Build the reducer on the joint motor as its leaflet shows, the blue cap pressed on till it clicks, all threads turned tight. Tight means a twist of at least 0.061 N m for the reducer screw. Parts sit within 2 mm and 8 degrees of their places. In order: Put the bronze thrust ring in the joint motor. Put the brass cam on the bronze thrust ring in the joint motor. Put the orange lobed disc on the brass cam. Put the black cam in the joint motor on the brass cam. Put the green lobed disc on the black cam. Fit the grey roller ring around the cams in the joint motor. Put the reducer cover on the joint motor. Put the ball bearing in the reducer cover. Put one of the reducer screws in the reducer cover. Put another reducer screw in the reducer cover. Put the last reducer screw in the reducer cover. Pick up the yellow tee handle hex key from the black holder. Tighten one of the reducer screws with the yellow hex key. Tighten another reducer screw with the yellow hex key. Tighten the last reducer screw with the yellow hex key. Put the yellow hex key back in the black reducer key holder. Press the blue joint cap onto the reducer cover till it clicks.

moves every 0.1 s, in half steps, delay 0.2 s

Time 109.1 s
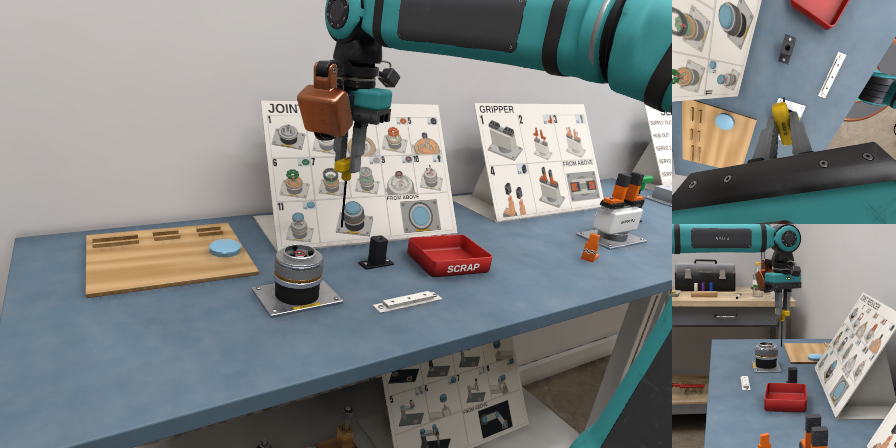C522 R508554440501600500588500453017

R449484455498454501500
R447486453500454500500
R444490451501458502500
R451496455500466502500
R462504465498478502500
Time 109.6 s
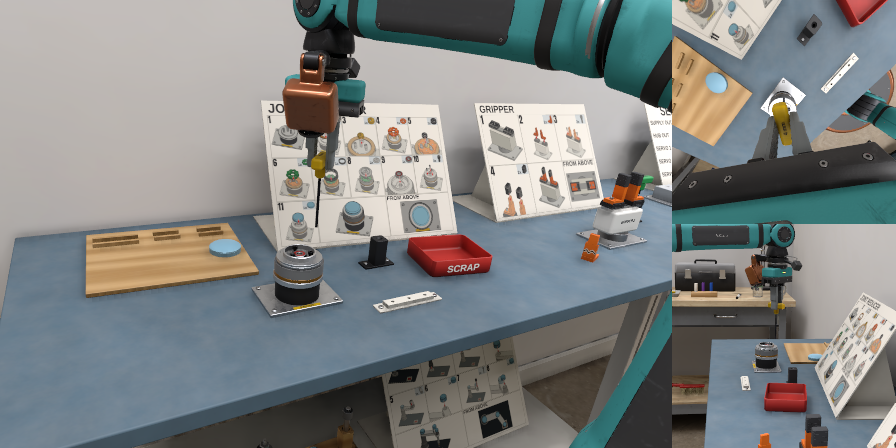C522 R497551431501600500599499485017

R478508478498464500500
R489506491498430500500
R498502496500396500500
R502498498500378500500
R502498499500396500500
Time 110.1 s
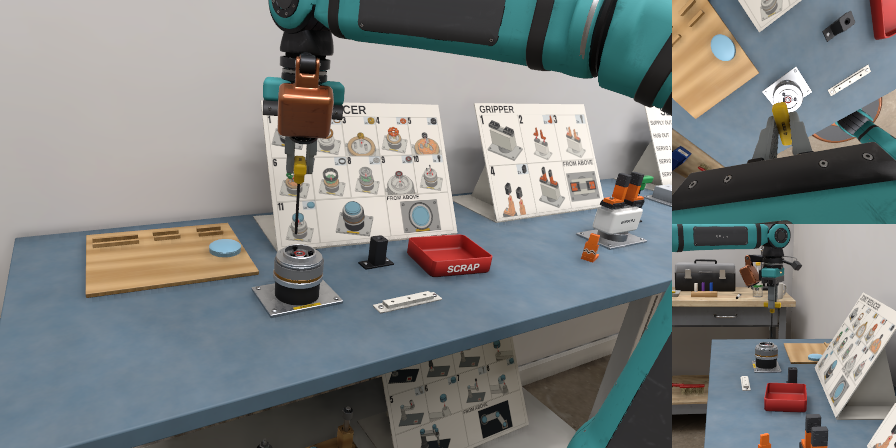C522 R491552426500600500597500525017

R503498499500434500500
hold
hold
hold
hold
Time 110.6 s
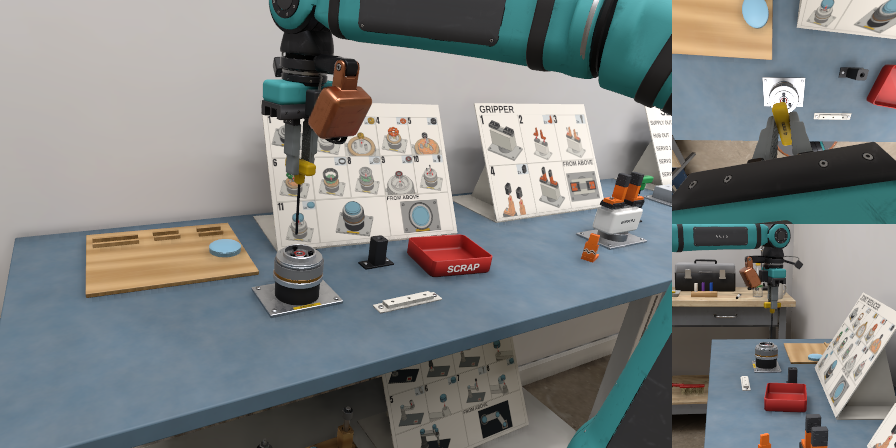C522 R491552426500600500575500567017

R501510499
R500520497
R500524497
R501520499
R501514499
R501508499
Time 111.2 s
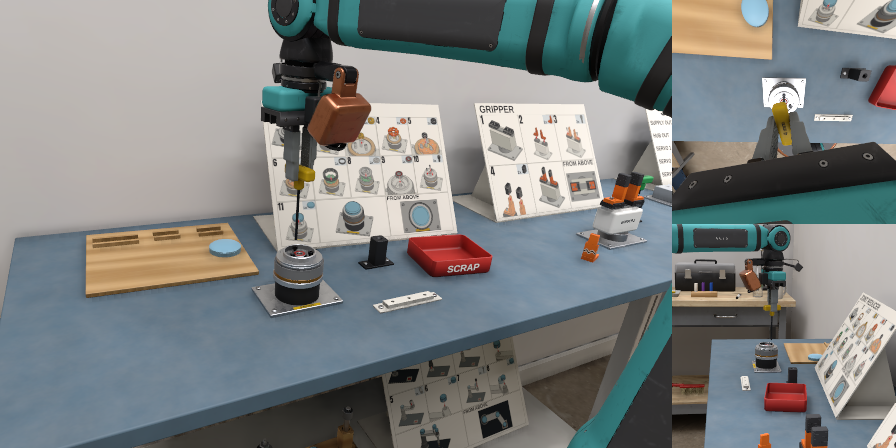C522 R491556426500600500575500566017

R501506499
R501504499500506500500
R503502500500542500500
R503502500500584500500
R503502500500616500500
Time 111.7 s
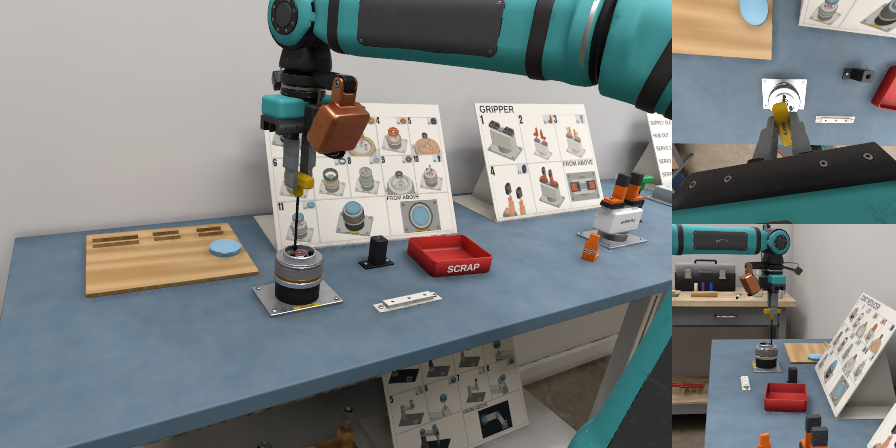C522 R491557426500600500576500565017

R503502499500628500500
R503502499500632500500
R502502498500632500500
R502502498500634500500
R502502500500634500500
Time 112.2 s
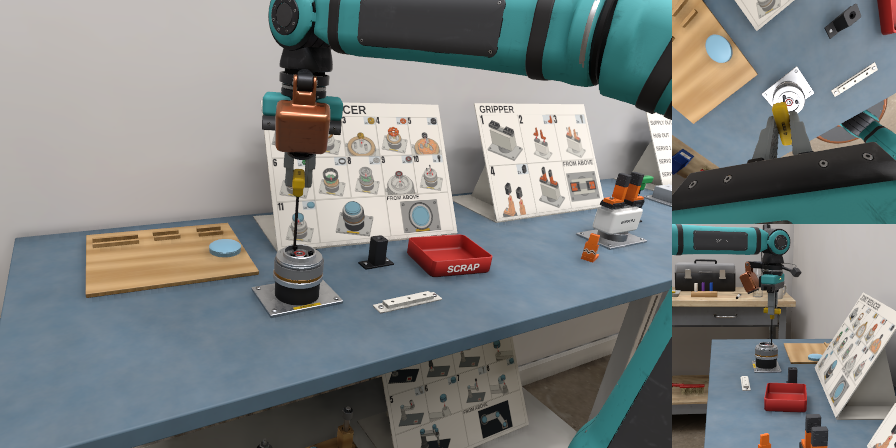C522 R491557426500600500599500487017

R504502498500634500500
R503502498500632500500
R503502497500632500500
R502502497500632500500
R503502499500634500500
